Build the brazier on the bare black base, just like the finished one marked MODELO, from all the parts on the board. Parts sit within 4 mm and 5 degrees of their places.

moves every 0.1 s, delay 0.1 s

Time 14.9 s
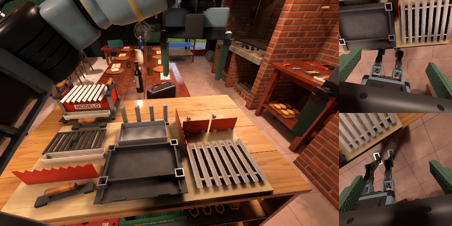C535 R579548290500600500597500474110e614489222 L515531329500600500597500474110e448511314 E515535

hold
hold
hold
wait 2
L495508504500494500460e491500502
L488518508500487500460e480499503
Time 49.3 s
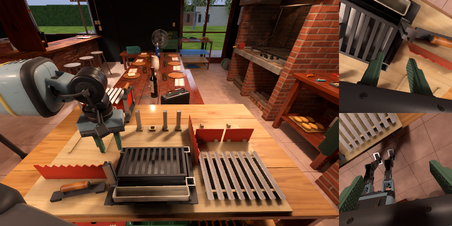C534 R582549287500600500596500471110e614490218 L450585333499600500406500465040e381528303 E517534

L505505559500466500500e527497521
L504504560501466501500e530497521
L504503561501467501500
L504505560501467500500
L504505558501468500500
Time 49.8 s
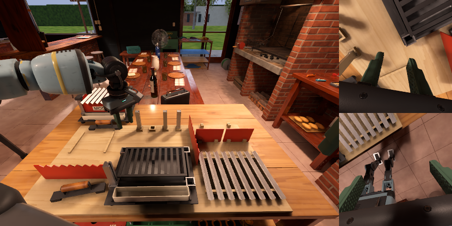C534 R582549287500600500596500471110e614490218 L452587365499600499445498416040e398527314 E517534

L504505553501470501500
L504504546501474501500
L503503541502478500500
L503503533502482500500
L502503524501487501500
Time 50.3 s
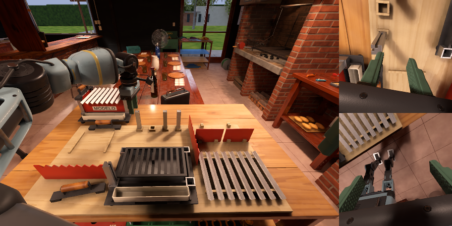C534 R582549287500600500596500471110e614490218 L453589389499600499489499401040e416531322 E517534

L501502513501493501500
hold
L499500501
hold
hold
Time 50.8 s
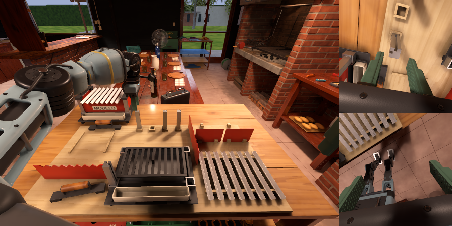C534 R582549287500600500596500471110e614490218 L454590395498600500501500400040e425534324 E517534

L502508501
L503517501
L502525501
L501529500
L500527500
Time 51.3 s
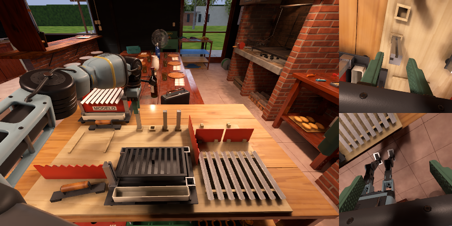C534 R582549287500600500596500471110e614490218 L454598396498600500501500400040e425539325 E517534

L500521500500500499460
L500511500
L500504500
hold
L500499500
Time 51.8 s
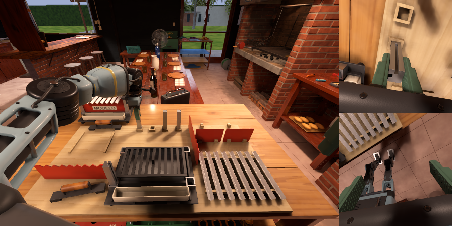C534 R582549287500600500596500471110e614490218 L454606396499600500501500400020e425542325 E517534

L500491500
L500480499500502500500
L499472491500510500500
L498472480500519500500
L496477470500527500500e464478489
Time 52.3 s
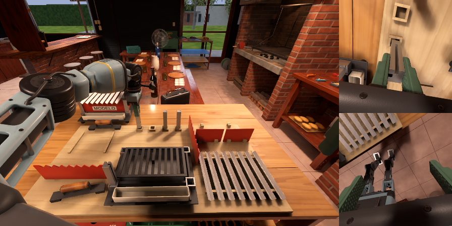C534 R582549287500600500596500471110e614490217 L454597393499600500491500400020e419535323 E517534

L494483464500534500500e461481486
L494487462499537500500e462487485
L495487462499538500500e466491485
L495488461499538500500e469494485
L495485462500537500500e470494483
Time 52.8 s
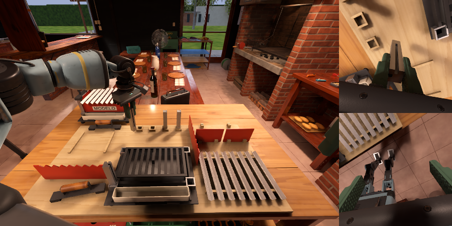C534 R582549287500600500596500471110e614490218 L452590375499600501437500422020e402529317 E517534

L494488462500537500500e473497484
L494489462500537500500e475499484
L495489467500533500500e479499486
L496493472499528500500e484501489
L498502480499519500500e489504493
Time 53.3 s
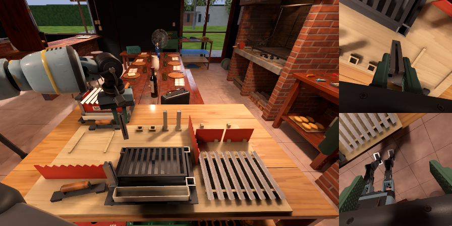C534 R582549287500600500596500471110e614490218 L449583356499600502402500479020e388527308 E517534

L499506489500511500500
L499508495500505500500
L500502499
L500498501500500500500
hold
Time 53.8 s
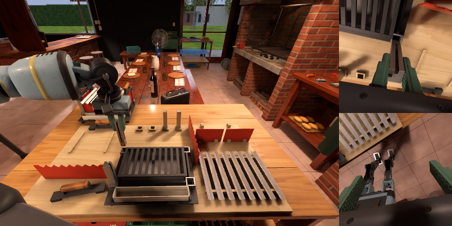C534 R582549287500600500596500471110e614490218 L448585350500600502400500499020e384529306 E517534

hold
L499502499
L498506498499499500500
L498513498
L499517499
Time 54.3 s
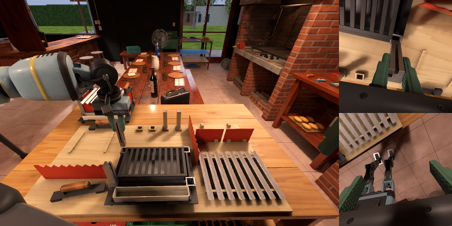C534 R582549287500600500596500471110e614490218 L448587350500600501400500499020e384530306 E517534

L500520500
L500520500
L500517499
L500512500
L500506500
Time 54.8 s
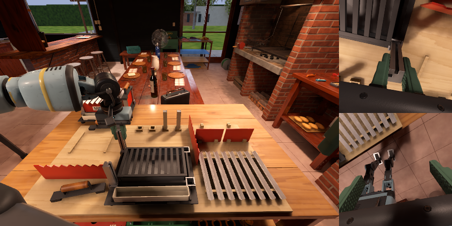C534 R582549287500600500596500471110e614490218 L447598350500600501400500499020e384534307 E517534

L500501500
hold
hold
L500500500500500500512
hold
hold
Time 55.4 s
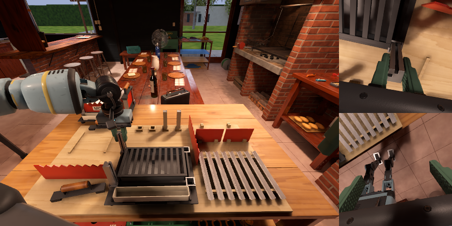C534 R582549287500600500596500471110e614490218 L447599350500600501400500499032e384534307 E517534

hold
L500496500
L500489500
L500481500
L500475500e500488497
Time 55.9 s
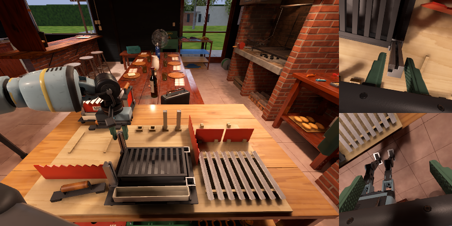C534 R582549287500600500596500471110e614490218 L447596350500600501400500499032e384534307 E517534

L500475500
L500480500
L500489500
L500495500
hold
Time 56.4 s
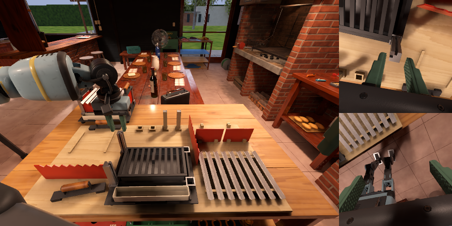C534 R582549287500600500596500471110e614490218 L447586350500600501400500499032e384529306 E517534

hold
hold
B502496498
B504490493
B507482488
B509476484
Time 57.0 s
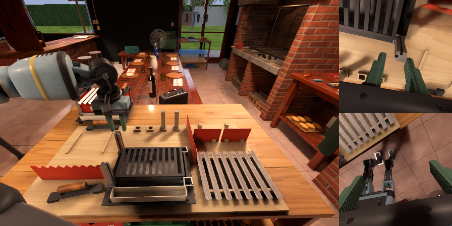C534 R582549287501600500596499471110e614490218 L448586350500600501400500499032e384529305 E517534

B511471482
B512468480
B513467479
B512468479
B511471480
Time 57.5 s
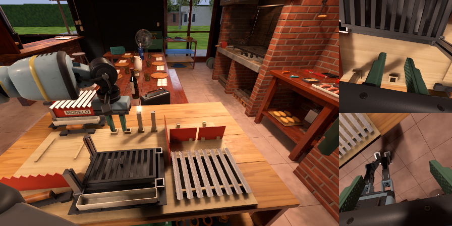C534 R582549287500600500596500471110e614490218 L447586350500600500400500499032e384529306 E517534

B510474483
B508480487
B506486491
hold
hold
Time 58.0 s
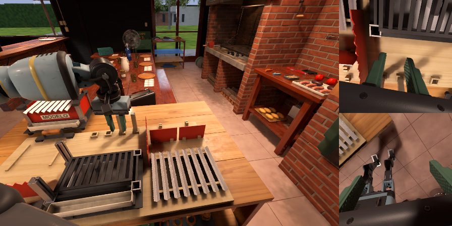C534 R582549287500600500596500471110e613490218 L447586350499600500400499498032e383529306 E517534

hold
hold
hold
hold
hold
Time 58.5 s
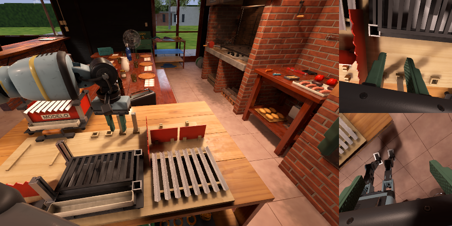C534 R582549287500600500596500471110e614490218 L447586350500600501400500499032e384529306 E517534

hold
L500501506500506500508
L501501513500513500500
L502502522500521500500
L502503529500528500500
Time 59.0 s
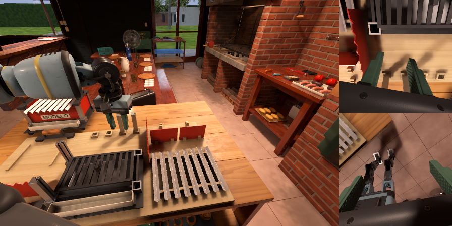C534 R582549287500600500596500471110e614490218 L448586355500600500401500517040e387530308 E517534

L502503533500533500500
L503503534500535500500
L503504535501535500500
L503504536501535500500e524502513
L502503536501536500500e526502513
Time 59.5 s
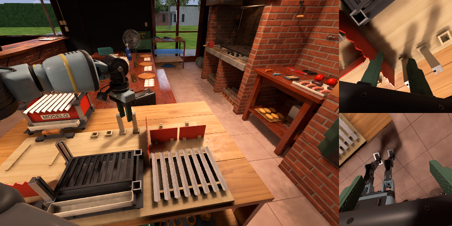C534 R582549287500600500596500471110e614490218 L449588372500600500427500568040e396532314 E517534

L502503535501535500500e528504513
L502504531500531500500
L502503526500526500500
L502502520501520500500
L501501513501514500500
